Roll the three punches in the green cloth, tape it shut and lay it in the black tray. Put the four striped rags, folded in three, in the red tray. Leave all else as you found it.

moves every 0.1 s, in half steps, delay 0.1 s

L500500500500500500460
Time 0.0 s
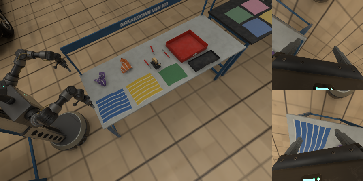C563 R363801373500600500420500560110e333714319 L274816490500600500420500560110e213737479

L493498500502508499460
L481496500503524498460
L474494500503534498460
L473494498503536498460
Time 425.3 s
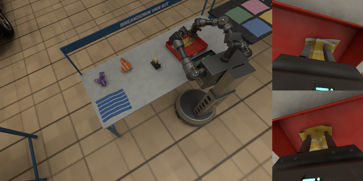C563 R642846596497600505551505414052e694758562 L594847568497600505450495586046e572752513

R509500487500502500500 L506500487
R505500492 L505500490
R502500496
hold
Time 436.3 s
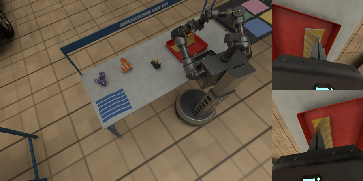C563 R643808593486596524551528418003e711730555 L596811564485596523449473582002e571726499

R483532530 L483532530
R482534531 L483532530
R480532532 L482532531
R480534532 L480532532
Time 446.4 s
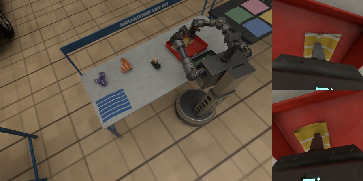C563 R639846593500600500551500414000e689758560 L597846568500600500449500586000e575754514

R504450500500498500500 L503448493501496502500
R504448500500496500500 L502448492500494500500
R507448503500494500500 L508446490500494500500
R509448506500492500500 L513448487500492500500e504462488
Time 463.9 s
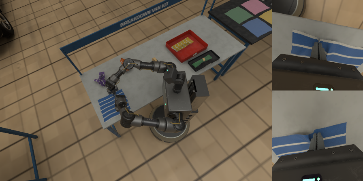C563 R409849420500600500590500545002e460759451 L433849372500600500410500456002e461754322

R500456500499498503500 L501456497498500501500
R500448500 L501450497498500504500
R498448501498500504500 L501450497498500504500
R496448500498502504500 L498448497498500504500
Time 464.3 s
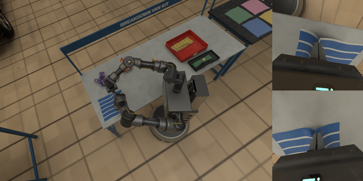C563 R409840420498600499589502545002e461754452 L433840371498600499410498456001e462748322

R497446499499502506500 L498446497496500505500
R498440497497502509500 L498442494495502508500
R501436497495502510500 L498436494495502510500e524448504
R502432496494504513500 L496432491493504514500
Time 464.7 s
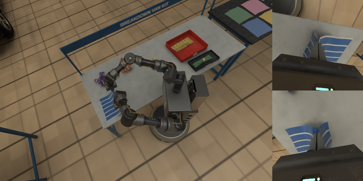C563 R408828419493600496589508544002e463746455 L432828370493600497410493457001e465740321

R504432495494504516500 L498434489491506515500
R506432494492506517500 L497434488491506515500
R507434493492506517500e528458536 L497434485492504517500
R507436493492506517500 L497436485492506517500
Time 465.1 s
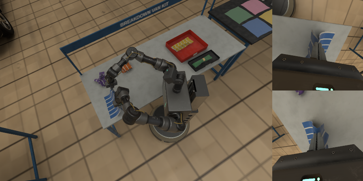C563 R409814418482598492589520540002e468738463 L431814368482598492410480461001e471729322

R507438493495506518500 L499440487494506516500e537446502
R510442493494506516500 L499444487493506514500e544442505
R511446495495508515500 L500446488494506513500e541450505
R512448497494508513500 L502448489494508513500
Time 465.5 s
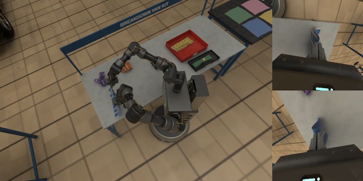C563 R411802417470595488588532535002e473731469 L431802365470595488412468466001e478718321

R513450494496508512500 L501450487494508513500
R515450493496508512500 L500452486494508513500
R517450494497510514500 L500452486494508513500
R520454494497510514500 L503452486496508512500
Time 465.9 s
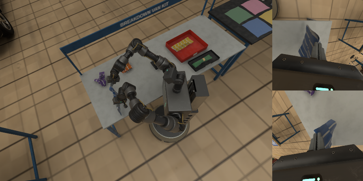C563 R414791415461591487586542529002e478726473 L431791363461591487413459472001e485711320

R523454495497510514500 L503452486496510512500
R523456495496512512500 L503456486496510512500
R523456495499512513500e526468500 L503458486496512512500
R525458494499512513500e533458493 L504458488496512512500
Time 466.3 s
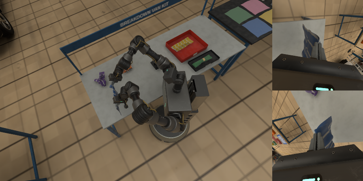C563 R419782414451586488584550521002e483721475 L432781361452587488416450480001e491706316

R528458492499514513500e537454488 L504460488497512514500
R531462492498514511500e535460487 L506462487499512513500
R529464493499514510500 L506464487498512511500
R523472495499512510500 L502470489498510508500
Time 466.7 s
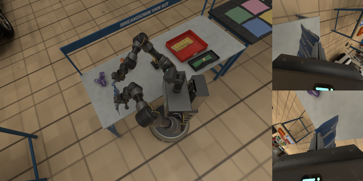C563 R425773412443581491580558512002e490713473 L433773358443582492419442488001e496701311

R518482495500508507500e523476488 L502482492497508507500e518488484
R509492499 L500492496
hold
R499500503 L500500500500500500500
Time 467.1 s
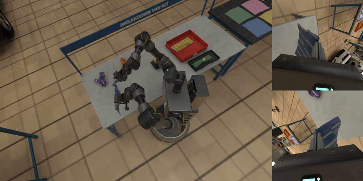C563 R428770411439579494578562508002e494708471 L433770357439579493421439493001e500699308

hold
hold
hold
hold
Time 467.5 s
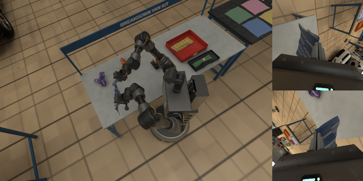C563 R428770411439579494578561509002e494708471 L433769357439579494421439493001e500699307

hold
hold
hold
hold
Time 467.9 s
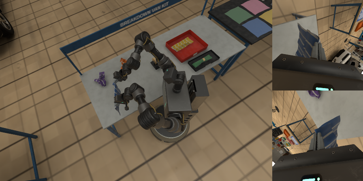C563 R428770411439579494578561508002e494708471 L433769357439579494421439493001e500699307

hold
hold
hold
hold
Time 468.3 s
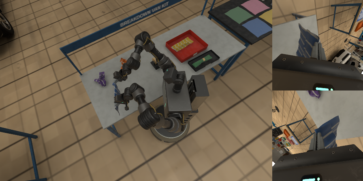C563 R428770411439579494578561508002e494708471 L433769357439579494421439493001e500699307

B499500504
B498500515
B495500531
R501500497 L501500494 B493500545
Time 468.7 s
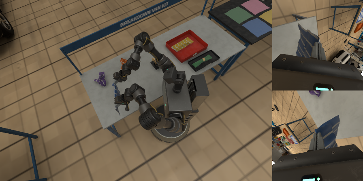C563 R427770408439579492578561511002e493708470 L434769354440579492421439491001e501699306

B491500556
R502498496 L503500493 B490499565
B488499572
R500500500 L502502499500498500500 B488499575
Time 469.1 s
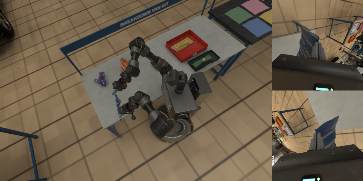C563 R429770383442579482575561524002e483708457 L445769330442579482424439477001e517699296

B488499575
L502500499 B489499572
B489499566
B491499557
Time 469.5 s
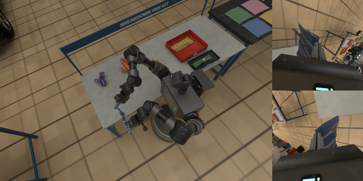C563 R436770352447579469568561540002e473708437 L464770305447579469431439461001e542699287

B493500545
B495500533
R496500505 L497502502 B496500519
B497500507
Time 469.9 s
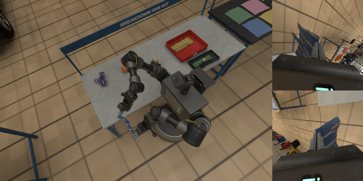C563 R444770336451579463563561548002e470708423 L477770292451579463436439453001e558699285

R499500506 L498500504 B493500500
B484500498
L504498502 B474500499
B464500500
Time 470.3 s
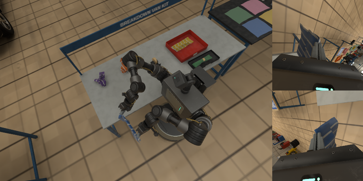C563 R447770338452579463563561548002e472708423 L479770295452580463436439452001e562699287

B456500500
B449500500
B443500499
B438500500
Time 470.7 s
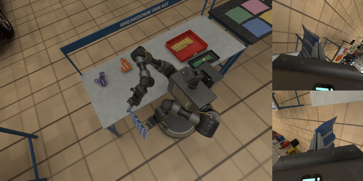C563 R464770349451579463563561548002e487708433 L497770305452579463437439452001e577699296

B433500500
B431500500
B428500499
B429500499
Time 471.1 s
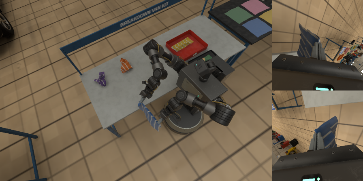C563 R489770364451579463563561548002e511708447 L521770320452579463437439452001e601699310

B429500500
B432500500
B435500500
B440500500
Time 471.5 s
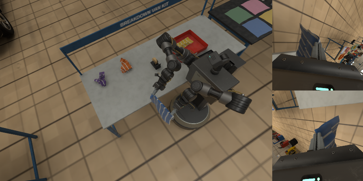C563 R514770379451579463563561548002e537708463 L547770335452579463437439453001e626699326

L498502497500500500500 B446500500
B452500500
B460500499
L499500498 B469500499
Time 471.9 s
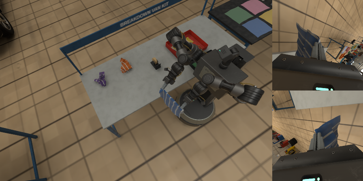C563 R533770391451579463563561548002e557708475 L566770347451579463437439453001e646699337

R494502499 B477500500
B486500500
hold
B500500495
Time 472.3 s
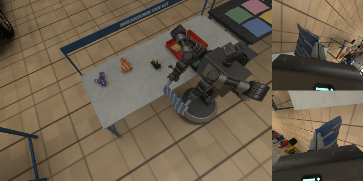C563 R540769395451579463563562548002e566708480 L573769351451579463437439453001e655699343

B501500489
B501500482
B500500475
R500498504 L502498503 B500500469
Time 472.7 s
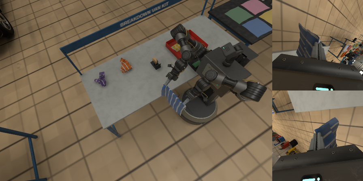C563 R538770400450579465565561546002e567708484 L569770355450579465435439455001e652699343

B500500463
R498500504500502500500 B500500457
B500500450
L499500503 B500500445
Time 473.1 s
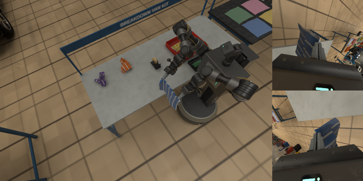C563 R534770417446579471570561537002e572708495 L560770368446579471430439463001e642699347

B500500441
B500500435
L500498500500502500500 B500500431
B500500428
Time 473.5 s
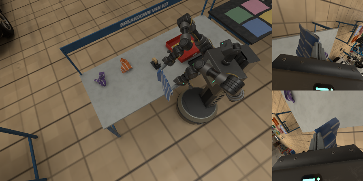C563 R532770443442579481575561524002e583708513 L549770391442579481424439476001e626699355

R501500502 B500500423
B500500421
B500500418
B500500415
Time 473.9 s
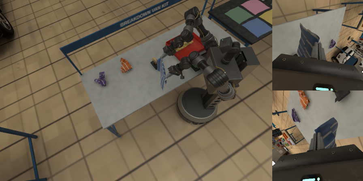C563 R536770476439579495579561506002e601708532 L541770421439579496421439494001e608699368

B500500414
B500500413
B500500414
B500500413
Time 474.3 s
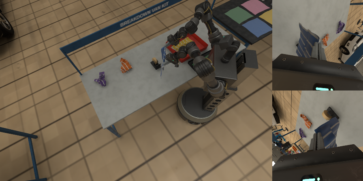C563 R550770511440579511578561486002e627708548 L540770457440579511422439515001e592699388

B500500413
B500500414
B500500416
B500500419
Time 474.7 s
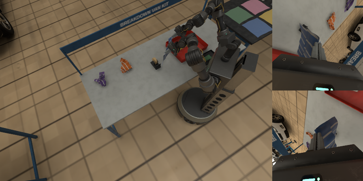C563 R572770541444579526572561467002e656708558 L549770491445579526428439534001e581699411

B500500420
B500500424
B500500426
B500500431
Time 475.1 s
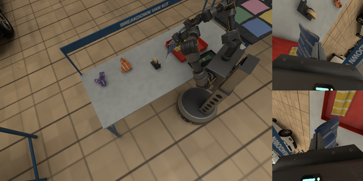C563 R598770562452579538562561451002e684708560 L564770519452579538438439549001e577699434

B500500436
L498500497 B500500441
B500500445
B500500452
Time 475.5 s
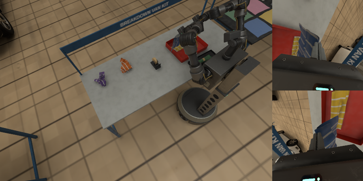C563 R622770575460579546552561441002e707708556 L580770539460579546448439560001e578699454

B500500457
B500500463
R499500498 B500500468
B500500476
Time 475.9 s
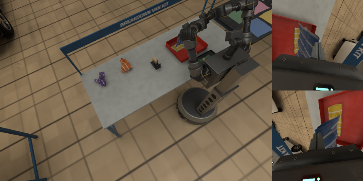C563 R639770581465579551544561435002e721708552 L593770550466579551456439566001e580699467

R497498499 L496500498 B500500482
R497498499 L495500496500498500500 B500500489
hold
hold
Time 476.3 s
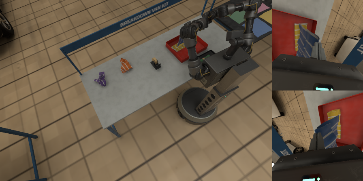C563 R645770582468579552541561433002e727708549 L598770554468579552459439568001e582699472

R500500500
hold
hold
R500500500
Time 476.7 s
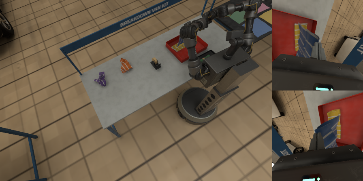C563 R645770582468579552541561433002e727708549 L598770554468579552459439568001e582699472

hold
hold
hold
hold
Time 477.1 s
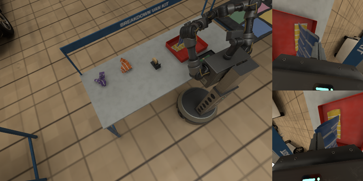C563 R644770582468579552541561433002e727708549 L598770554468579552458439568001e582699472

hold
hold
hold
R503510501497500499500 L503512501497500499500
R507524503493500497500 L507524503494500499500
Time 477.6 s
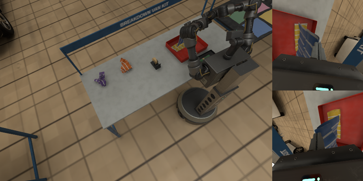C563 R644770582468579552541561433002e727708549 L598770554468579552458439568001e582699472

R510540505491500494500 L510538505492500495500
R513548506488500493500 L513548506488500493500
R512550504488500493500 L514552503488500493500
R511548502488500493500 L511548502488500493500
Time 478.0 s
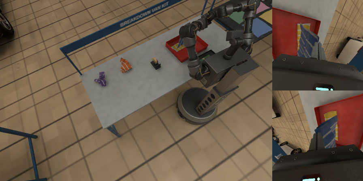C563 R646777583470583547543556429002e727711552 L600777555471583548457444571001e581702477

R510544501491500494500 L510542501490500495500
R509542499491500494500 L509540499490500495500
R507538496491500494500 L508538497491500494500e499514517
R504534495491500494500 L506536494491500494500
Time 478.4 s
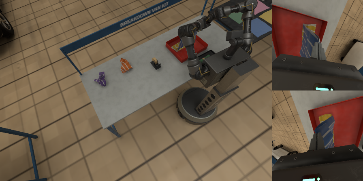C563 R648786583474587541546549426002e726716556 L602786555474587541454452575001e581707483

R505530492491500494500e492506505 L503530491491500494500
R507528488491500494500 L504526488491500494500
R507526486492500495500 L507526486492500495500
R507526486492500495500 L509528485492500495500
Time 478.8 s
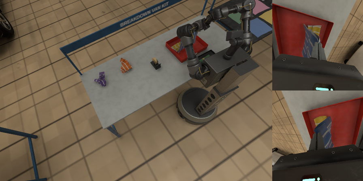C563 R649793582478591535548542423002e724718558 L603793553478591535452459577001e579709485

R509528485491500497500 L509528485491500497500
R510528482490500495500 L510528482490500495500
R510528479491500494500 L511528481491500494500
R510528479491500494500 L510528479491500494500
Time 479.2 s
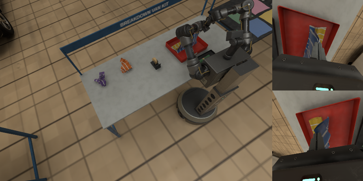C563 R651799579481594529549535420002e724720560 L605799550481594530451465580001e578712488

R511530476491500494500 L511530476490500495500
R514530477491500494500 L513530475490500495500
R514530474490500495500 L514530474490500495500
R516530473490500495500 L515530471491500494500
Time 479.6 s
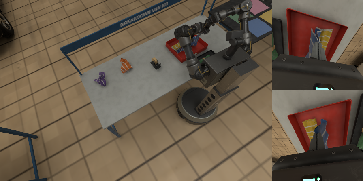C563 R654806574485596524551528418002e723723562 L607805545485596523450472582001e576715490

R517530470491500494500 L515530469491500494500
R517530468490500492500e496508505 L515530469488500493500e495512508
R517530468488500493500e496508505 L517530468488500493500
R519530466488500493500 L519530466488500493500
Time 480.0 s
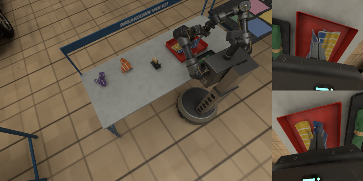C563 R657812568490598517551520417002e722726564 L611812539490598517448480583001e574718492

R521532465488500493500 L518532462488500493500
R519532464488500493500 L518532462488500493500
R515526469491500494500 L515526469491500494500
R513516475495500496500 L511518476493500497500
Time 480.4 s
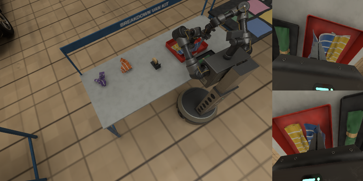C563 R661819561494599509552510415002e722728566 L615818532494599509448489585001e572722494

R507508486496500498500 L506508487
L504502495
hold
L500500500499500498500
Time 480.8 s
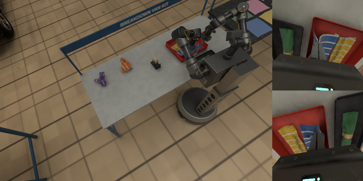C563 R663821557496600506552507415002e721730566 L616821529496600506447492585001e572723495

R500500500
hold
hold
hold
